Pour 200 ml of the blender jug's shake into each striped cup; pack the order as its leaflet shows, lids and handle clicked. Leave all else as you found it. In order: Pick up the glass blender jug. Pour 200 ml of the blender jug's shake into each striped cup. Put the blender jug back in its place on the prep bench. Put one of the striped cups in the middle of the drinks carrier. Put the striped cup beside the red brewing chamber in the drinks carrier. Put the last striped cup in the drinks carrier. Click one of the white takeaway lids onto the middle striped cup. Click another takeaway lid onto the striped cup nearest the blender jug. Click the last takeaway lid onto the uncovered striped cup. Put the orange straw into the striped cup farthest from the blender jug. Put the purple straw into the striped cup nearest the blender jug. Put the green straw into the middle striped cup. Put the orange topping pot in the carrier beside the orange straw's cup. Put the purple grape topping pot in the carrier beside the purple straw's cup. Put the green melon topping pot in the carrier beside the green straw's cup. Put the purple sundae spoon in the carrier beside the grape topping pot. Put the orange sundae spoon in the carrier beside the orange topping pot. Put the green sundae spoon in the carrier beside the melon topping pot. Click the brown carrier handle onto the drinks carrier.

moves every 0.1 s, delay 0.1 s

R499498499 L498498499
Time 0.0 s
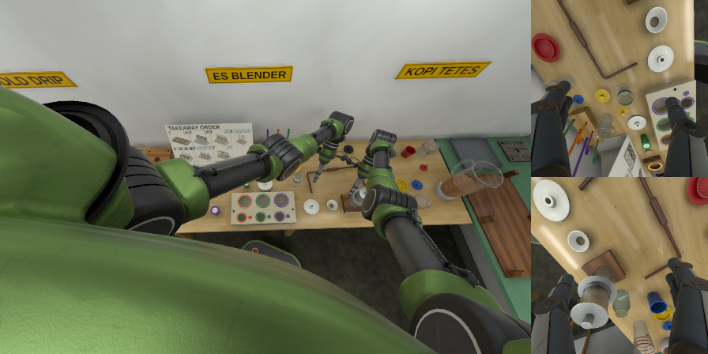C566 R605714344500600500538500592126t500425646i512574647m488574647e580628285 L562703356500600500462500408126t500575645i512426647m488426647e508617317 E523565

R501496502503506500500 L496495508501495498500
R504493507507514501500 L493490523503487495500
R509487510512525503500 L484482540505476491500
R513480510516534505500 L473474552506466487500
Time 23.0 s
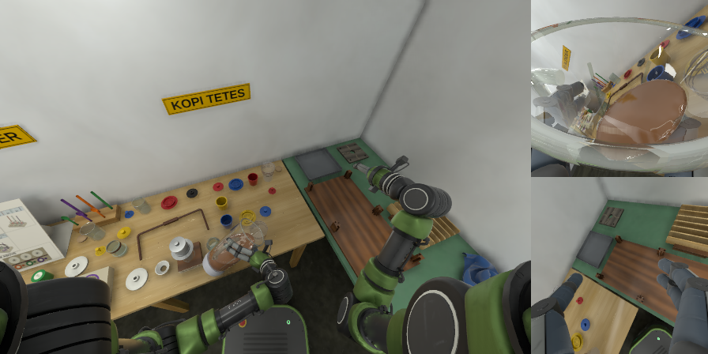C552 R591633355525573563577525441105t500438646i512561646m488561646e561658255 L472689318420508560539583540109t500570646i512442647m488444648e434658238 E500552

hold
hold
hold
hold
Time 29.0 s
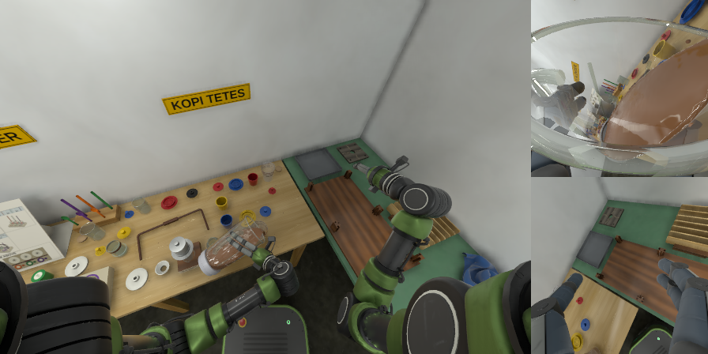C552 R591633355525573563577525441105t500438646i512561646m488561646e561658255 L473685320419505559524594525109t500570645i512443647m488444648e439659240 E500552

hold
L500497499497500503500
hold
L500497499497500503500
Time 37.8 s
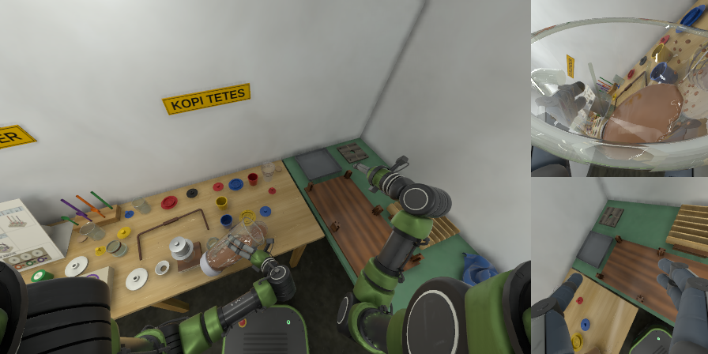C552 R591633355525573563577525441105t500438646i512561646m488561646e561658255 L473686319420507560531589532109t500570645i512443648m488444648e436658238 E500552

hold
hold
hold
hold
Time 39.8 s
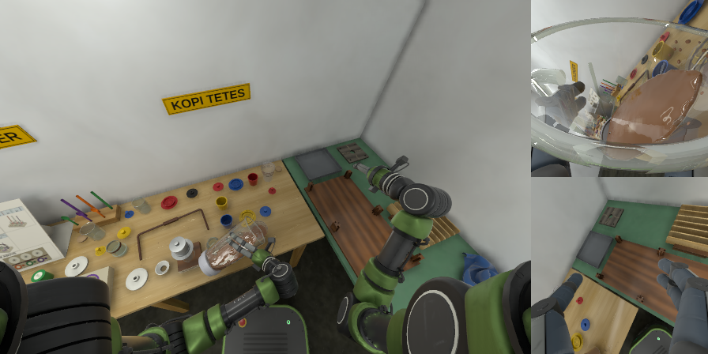C552 R591633355525573563577525441105t500438646i512561646m488561646e561658255 L473685319420505559524594525109t500570645i512443648m488444648e439659240 E500552

hold
hold
hold
hold
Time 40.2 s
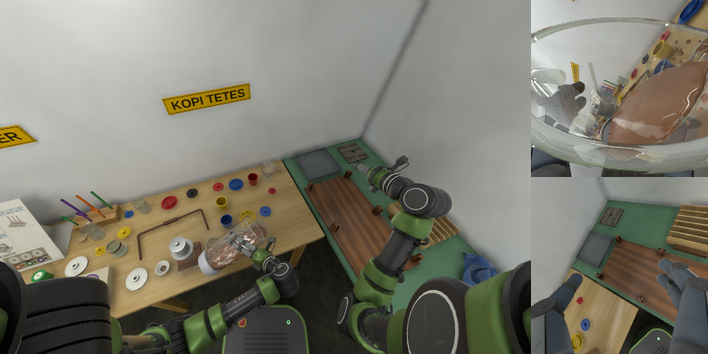C552 R591633355525573563577525441105t500438646i512561646m488561646e561658255 L473685319420505559524594524109t500570645i512443648m488444648e439659240 E500552

hold
hold
hold
hold
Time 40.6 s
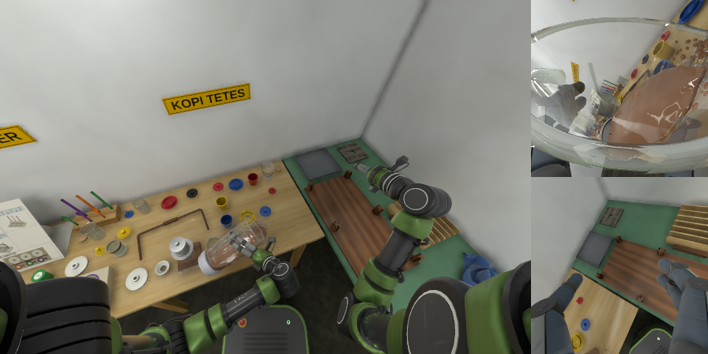C552 R591633355525573563577525441105t500438646i512561646m488561646e561658255 L473685319420505559524594524109t500570645i512443648m488444648e439659240 E500552

hold
L500498499498500503500
L500497499
hold
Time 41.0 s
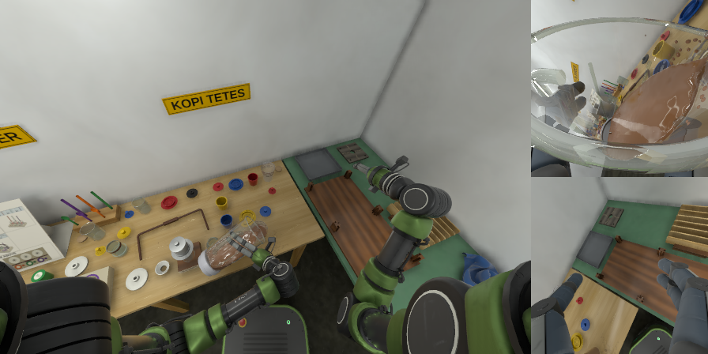C552 R591633355525573563577525441105t500438646i512561646m488561646e561658255 L473685319420505559524594524109t500570645i512443648m488444648e439659240 E500552

hold
L500497499498500503500
hold
hold
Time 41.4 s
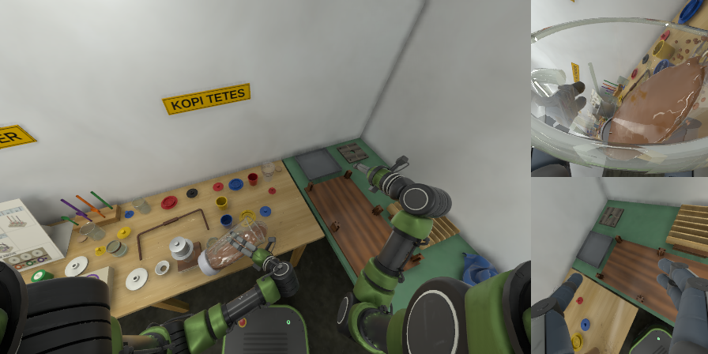C552 R591633355525573563577525441105t500438646i512561646m488561646e561658255 L474685319420505559523594524109t500570645i512443648m488444648e439659240 E500552

hold
L499498498500500501500
L499500497501500499500
L498501497503500497500
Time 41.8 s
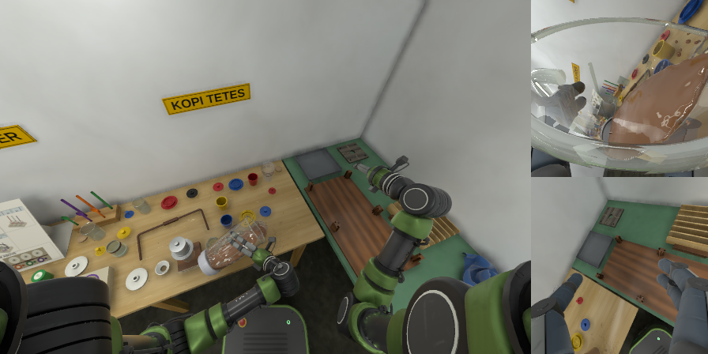C552 R591633355525573563577525441105t500438646i512561646m488561646e561658255 L473685319420505559523594524109t500570645i512443648m488444648e439659240 E500552

L498502497505500495500
L497498496507500494500
L496494495508500493500
L495491494509500493500
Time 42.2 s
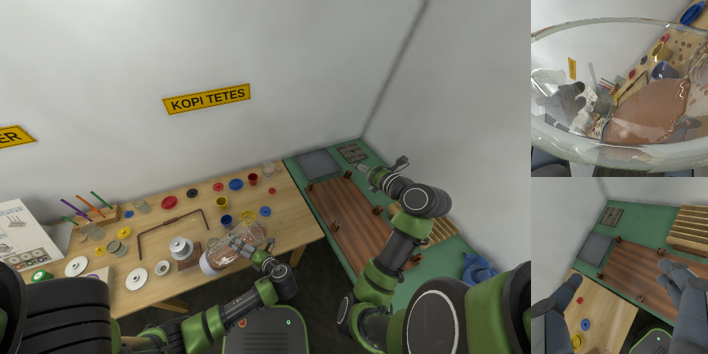C552 R591633355525573563577525441105t500438646i512561646m488561646e561658255 L473686318420507560531590531109t500570645i512443648m488444648e436658238 E500552

L494490493509500493500
L494491493508500494500
L495492494507501494500
L496493495506500496500
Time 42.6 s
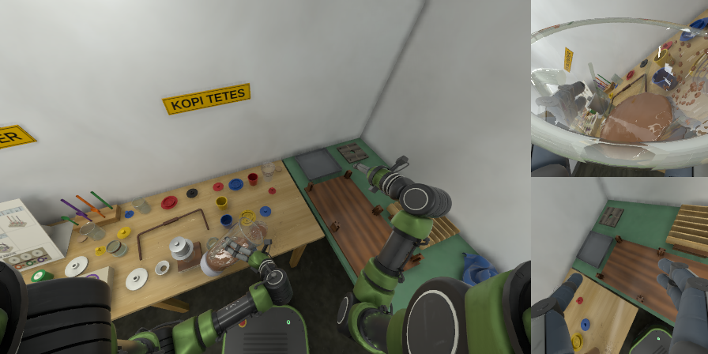C552 R591633355525573563577525441105t500438646i512561646m488561646e561658255 L471683317421508560540581542109t500570645i512443648m488444648e431658236 E500552

L497494496504500497500
L498495496503500499500
hold
hold
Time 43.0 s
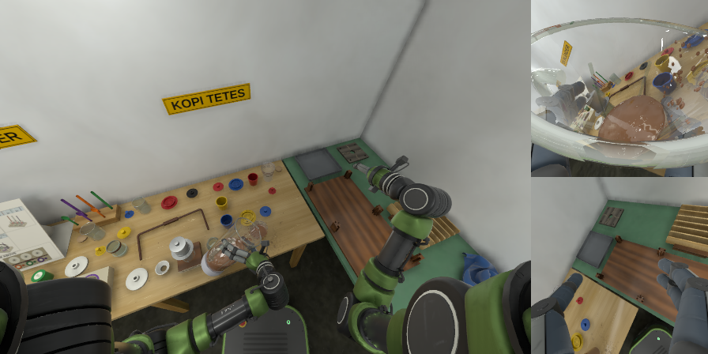C552 R591633355525573563577525441105t500438646i512561646m488561646e561658255 L470682316422509561545576547109t500570645i512443648m488444648e429657235 E500552

hold
hold
hold
L499497499498499501500
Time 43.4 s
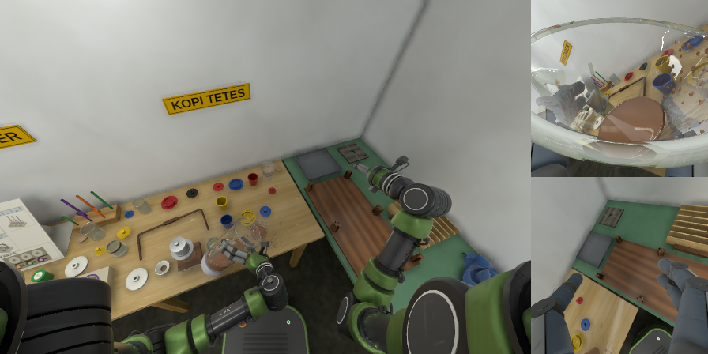C552 R591633355525573563577525441105t500438646i512561646m488561646e562658255 L470682316422509561545576547109t500570645i512443648m488444648e428657235 E500552

L499496499497498501500
L499495499494496501500
L500495499492495501500
L500495500491493501500
